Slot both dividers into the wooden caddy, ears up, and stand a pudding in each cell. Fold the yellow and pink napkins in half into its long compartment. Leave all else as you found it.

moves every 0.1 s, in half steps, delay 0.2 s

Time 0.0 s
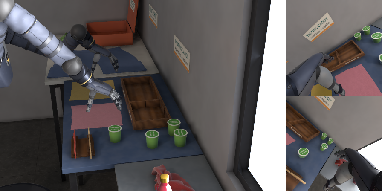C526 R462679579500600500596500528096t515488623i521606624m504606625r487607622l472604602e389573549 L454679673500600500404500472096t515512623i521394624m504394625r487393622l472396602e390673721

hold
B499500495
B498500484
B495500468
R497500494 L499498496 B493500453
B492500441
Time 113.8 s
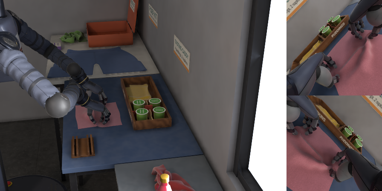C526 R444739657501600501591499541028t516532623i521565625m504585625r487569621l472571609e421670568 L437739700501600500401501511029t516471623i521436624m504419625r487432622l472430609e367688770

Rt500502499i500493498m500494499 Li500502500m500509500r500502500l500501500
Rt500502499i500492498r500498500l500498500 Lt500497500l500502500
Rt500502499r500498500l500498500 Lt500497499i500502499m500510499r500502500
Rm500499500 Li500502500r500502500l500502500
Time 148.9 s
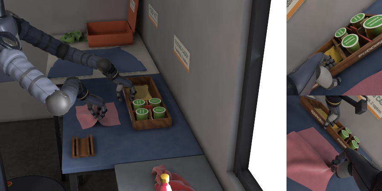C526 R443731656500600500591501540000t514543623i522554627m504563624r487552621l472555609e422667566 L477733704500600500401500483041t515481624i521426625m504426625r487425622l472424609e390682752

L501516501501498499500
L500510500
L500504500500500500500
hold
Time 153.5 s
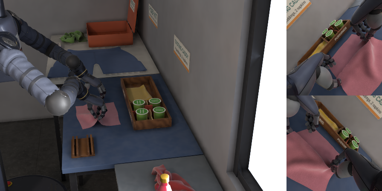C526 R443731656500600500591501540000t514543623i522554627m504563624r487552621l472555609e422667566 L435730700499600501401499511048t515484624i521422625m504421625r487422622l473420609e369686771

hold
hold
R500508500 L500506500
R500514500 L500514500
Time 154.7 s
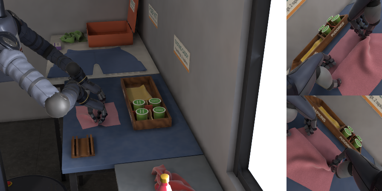C526 R443737657500600500591500541000t514543623i522554627m504562623r487552621l472555609e421670567 L435739700500600500401500511048t515484624i521421625m504421625r487422622l473420609e365689770

R500504497
L501504499
L501508499
L500512500
L500512500501500501500
hold
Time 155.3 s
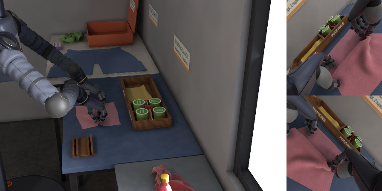C526 R443737657500600500591500541000t514543623i522554627m504562623r487552621l472555609e421670567 L436739700501600500401501511047t515485624i521422625m504422625r487422622l473420609e365690770

L500510500t500500501m501499501
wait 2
Lt500492500i500508500m500508500r500509500l500506500
L499510501t500498500i500501500m500501500r500506500
Lt500492499i500503500m500502500r500505500l500505500
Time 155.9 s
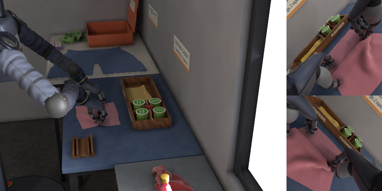C526 R443737657500600500591500541000t514543623i522554627m504562623r487552621l472555609e421670567 L436739700500600501401500511047t515485625i521422625m504422625r487422622l473420609e365690769

Lt501487498i500503499m500504499r500502500l500503500
Lt501486498i500505499
Lm500505499r500502500l500502500
Lt500493499i500504500m500506500r500502500l500503500
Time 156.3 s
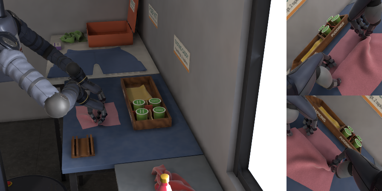C526 R443737657500600500591500541000t514543623i522554627m504562623r487552621l472555609e421670567 L436739700500600501401500511041t515480624i521426625m504423625r487429622l473426609e365690769

Lm500506500r500503500
L496510501t500497500i500504500m500507500r500503500l500503500
L496512501t500497499r500503500l500503500
Lt500497499i500503499m500508499
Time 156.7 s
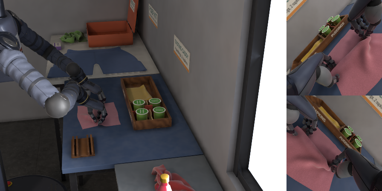C526 R443737657500600500591500541000t514543623i522554627m504562623r487552621l472555609e421670567 L436739700501600500401501511027t516470623i521431625m504425625r487431622l473429609e365690769

Lr500502500l500502500
Li500502500
Lt500499500
hold
L493508501t501493498i500503499m501509499r500501500l500501500
L493504501t501489497i500506499m501510499
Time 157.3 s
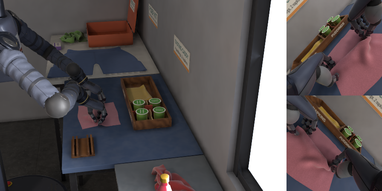C526 R443737657500600500591500541000t514543623i522554627m504562623r487552621l472555609e421670567 L436739700501600500401501511020t516466622i521435624m504427625r487435622l473433609e365690769

L496502501t501489497i500507499m500509499r500502500l500502500
Lt500492498i500505499m500507499r500503500l500503500
Lt500494498i500505498m500506499r500504500l500504500
Li500506498m500504499r500504500l500504500
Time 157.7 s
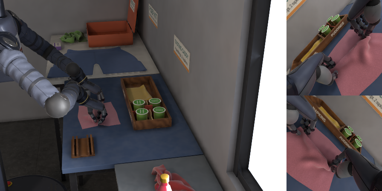C526 R443737657500600500591500541000t514543623i522554627m504562623r487552621l472555609e421670567 L435739700500600501401500511004t517457620i521441624m504435624r487436622l473434609e365690770

Lt500494498i500507498m500503500
Lr500502500l500502500
Li499507498m500503500l500502500
Lt500493498i499508498m500504499r500502500
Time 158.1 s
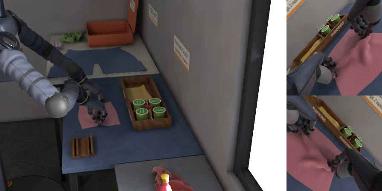C526 R443737657500600500591500541000t514543623i522554627m504562623r487552621l472555609e421670567 L435739700500600501401500511000t517455620i521441624m504440624r487442622l472440609e365690770

Ll500502500
Lt500492497i500509497m500504499r500502500
Lt501491497r500502500l500502500
hold
Li499510497m501504499
Lt500491496m501505498r500501500
Lt500490496l500501500
Lm500505498r500501500
R500498497 L500500500
R500488497 L500492500i500511497
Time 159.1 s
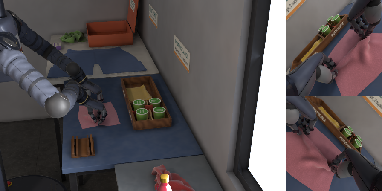C526 R443737657500600500591500541000t514543623i522554627m504562623r487552621l472555609e421670567 L436739700500600501401500511000t517455621i521441625m505442624r487445622l472443609e365690770

R501478499 L500484500i500511496r500501500l500501500
R501470499m500498500 L503476500t501489495m500505498
R500468500 L501472501i499511496
R499472501 L500470500
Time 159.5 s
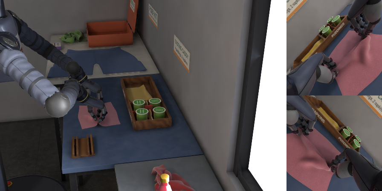C526 R443734656500600500591500540000t514543623i522554627m504563624r487552621l472555609e421669567 L435737700500600501401500511000t517456621i522442625m504443624r487446622l472444609e365689770

R500480500 L500474500
L500478500
L500486500
R500500500 L500494500
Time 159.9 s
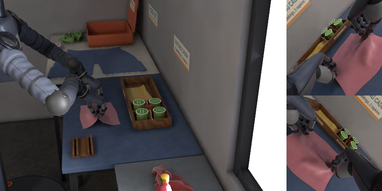C526 R443729656500600500592500540000t514543623i522554627m504563624r487552621l472555609e422667566 L436731700500600501401500511000t517456621i521442625m504443624r487447622l472445609e367688771

hold
hold
hold
hold
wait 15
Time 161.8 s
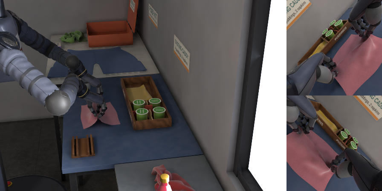C526 R443729656500600500591501540000t514543623i522554627m504563624r487552621l472555609e422667566 L436729700500600501401500511000t517456621i521442625m504443624r487447622l472445609e367687771

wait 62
R500488500e506488500 L500488500
R500472500 L500472500
R500454500 L500452500
R500438500 L500438500
R500430503 L501430501e527474507
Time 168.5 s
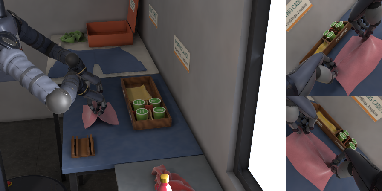C526 R443724656500600500591501540000t514543623i522554627m504563624r487552621l472555609e423665566 L436725700500600501401500511000t517456621i521442625m504443624r487447622l472445609e368686771

R504432510 L503430506e527470510
R514444528 L511442526
R524458550 L522456545500500500500
R533478571e542496565 L532476567499498499500
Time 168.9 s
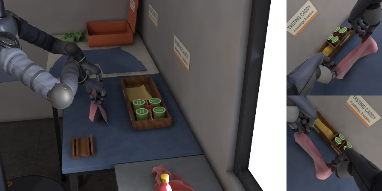C526 R444710658500600500592500540000t514543623i522554627m504563624r487552621l472555609e425660566 L436710701500600501401500511000t517456621i521442625m504443624r487447622l472445609e373681773

R540494584500498497500 L539492582
R542500588 L542500588499500499500
R540500587503500497500 L543500589500498497500
R542500585503500497500 L543500587500498497500
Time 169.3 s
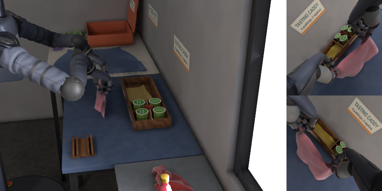C526 R452706674500600500591500541000t514543623i522554627m504563624r487552621l472555609e434659580 L444706717501600500401501510000t517456621i521442625m504443624r487447622l472445609e370675780

R545502585e519498582 L543500587
R546504584501498496500 L547504585500498497500
R549506578 L550508580499498496500
R555512561503500494500 L552512564499500496500
